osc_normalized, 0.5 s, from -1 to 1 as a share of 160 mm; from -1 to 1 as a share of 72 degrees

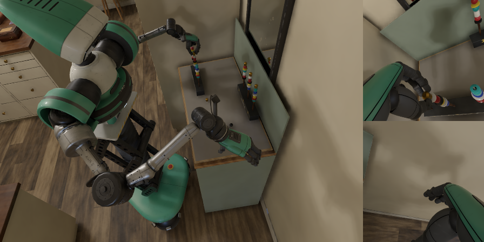R 578 -173 1158, 0 0 -100, 100 0 0, 96, tips 15 -12 123, 21 106 124, 4 106 125, -13 107 122, -28 104 102. L 269 520 1045, -1 -1 -100, -77 -64 1, 10, tips 15 -35 124, 24 -60 125, 6 -60 125, -10 -40 66, -22 -39 59. Base. Camera 580 -575 1865, -25 57 -78, 96 23 -14

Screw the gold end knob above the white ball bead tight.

[0.000, 0.000, 0.000, 0.000, 0.000, 0.000, -1.00, 0.000, 0.000, 0.000, 0.000, 0.000, 0.000, 0.000, 0.000, 0.000, 0.000, 0.000, 0.000, 0.000, 0.000, 0.000, -0.006, 0.010, 0.001, -0.004, -0.008, -0.811, 1.00, 0.009, -0.048, -0.022, -0.006, 0.033, -0.010, 0.000, 0.024, -0.010, 0.000, 0.000, -0.017, -0.002, -0.005, -0.018, 0.000, 0.000, 0.000]
